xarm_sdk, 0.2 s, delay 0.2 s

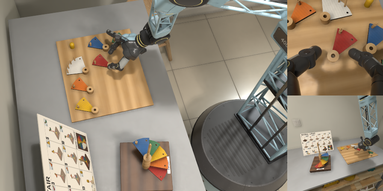R 614 -487 78, 58 -32 -75, -45 -89 4, 52, tips 0 -38 176, 30 123 159, 0 37 178, -30 124 157. Camera 987 345 1433, -27 -39 -88, -88 47 6
arm.set_servo_cartesian([614.3, -487.4, 77.8, 177.3, -41.6, -24.8])
arm.set_gripper_position(288)
arm.move_thumb(0.0, -38.4, 175.9)
arm.move_index(30.3, 122.6, 158.9)
arm.move_middle(0.0, 36.5, 177.8)
arm.move_ring(-30.3, 124.2, 156.9)

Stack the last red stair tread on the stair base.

arm.set_servo_cartesian([614.0, -486.6, 49.9, 177.3, -41.6, -24.8])
arm.set_gripper_position(212)
arm.move_thumb(0.0, -30.3, 175.9)
arm.move_index(30.3, 125.0, 156.6)
arm.move_middle(0.0, 29.8, 177.8)
arm.move_ring(-30.3, 123.7, 157.3)
